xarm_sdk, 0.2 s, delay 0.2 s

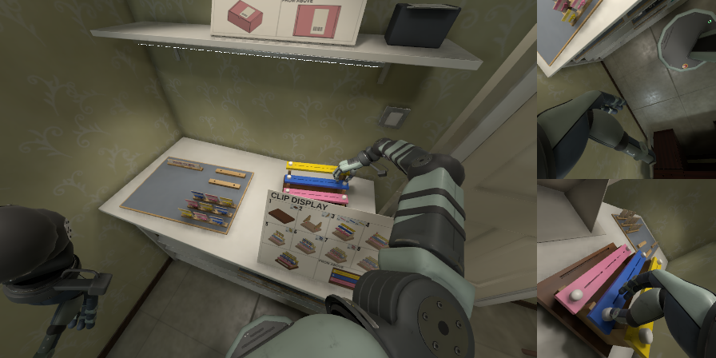R 464 -559 139, 1 0 -100, 56 83 0, 25, tips 13 21 105, 20 58 105, 6 58 105, -8 34 55. L 265 248 337, -71 44 -55, -62 0 79, 81, tips 13 10 103, 18 -89 104, 3 -90 105, -11 -90 102. Base. Head -26 47. Camera 126 -37 718, 61 -29 -73, -43 -90 0
right.set_servo_cartesian([464.1, -559.4, 139.3, -180.0, 0.5, 146.0])
right.set_gripper_position(260)
right.move_thumb(12.8, 20.8, 104.7)
right.move_index(20.0, 57.9, 105.0)
right.move_middle(5.5, 58.3, 105.0)
right.move_ring(-8.2, 33.6, 55.4)
left.set_servo_cartesian([265.3, 247.9, 337.4, 125.1, 16.1, -111.2])
left.set_gripper_position(850)
left.move_thumb(12.6, 10.3, 103.3)
left.move_index(17.7, -89.0, 104.3)
left.move_middle(3.4, -89.5, 105.3)
left.move_ring(-10.6, -90.1, 102.1)
base.move(0.0, 0.0, 0.0)
head.move(-25.7, 47.1)

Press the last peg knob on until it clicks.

right.set_servo_cartesian([462.8, -558.5, 123.9, -180.0, 0.5, 145.9])
right.set_gripper_position(259)
right.move_thumb(13.0, 20.7, 104.6)
right.move_middle(5.5, 58.4, 104.9)
right.move_ring(-8.3, 33.7, 55.1)
left.set_servo_cartesian([264.2, 249.2, 337.3, 125.1, 16.1, -111.2])
